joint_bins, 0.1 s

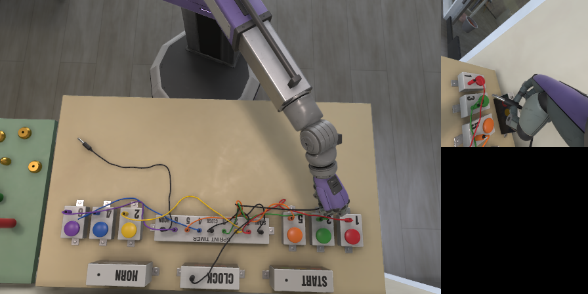R joints -53 86 171 -15 -36 -4, 560 625 210, 38 1 -93, 48 85 21, 0, tips 17 37 105, 19 57 102, 7 33 70, -8 28 64, -17 31 56. Torso joints 699. Base. Camera 711 386 1120, -21 -9 -97, -38 92 0

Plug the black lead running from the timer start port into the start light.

131 127 138 115 135 121 2 128 128 128 128 128 128 128 128 128 128 128 128 128 128 128 128 128 128 128
